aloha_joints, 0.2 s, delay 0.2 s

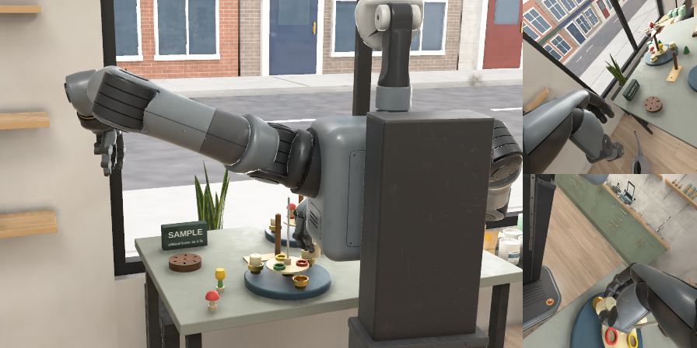R joints 44 35 -52 125 82 -79 -34, 355 60 127, 0 -1 -100, -48 88 0, 22, tips 17 26 123, 25 64 124, 6 65 124, -14 43 56. L joints 72 127 -74 109 125 -52 -21, 459 529 312, 0 0 -100, -96 27 0, 48, tips 17 -15 124, 26 -79 125, 6 -79 125, -13 -40 67. Torso joints 675. Base. Camera -1096 447 670, 96 -17 -24, -17 -98 1
[1.259, 2.222, -1.293, 1.904, 2.187, -0.907, -0.371, 0.50, 0.017, -0.015, 0.124, 0.026, -0.079, 0.125, 0.006, -0.079, 0.125, -0.013, -0.040, 0.067, 0.766, 0.619, -0.909, 2.184, 1.440, -1.383, -0.596, 0.23, 0.017, 0.026, 0.123, 0.025, 0.064, 0.124, 0.006, 0.065, 0.124, -0.014, 0.043, 0.056, 0.675, 0.000, 0.000, 0.000]

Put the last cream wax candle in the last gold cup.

[1.260, 2.222, -1.293, 1.904, 2.189, -0.907, -0.373, 0.50, 0.017, -0.015, 0.124, 0.027, -0.079, 0.125, 0.006, -0.080, 0.125, -0.013, -0.040, 0.066, 0.775, 0.529, -0.996, 2.099, 1.371, -1.334, -0.622, 0.08, 0.018, 0.037, 0.120, 0.024, 0.057, 0.122, 0.006, 0.060, 0.122, -0.013, 0.043, 0.056, 0.675, 0.000, 0.000, 0.000]
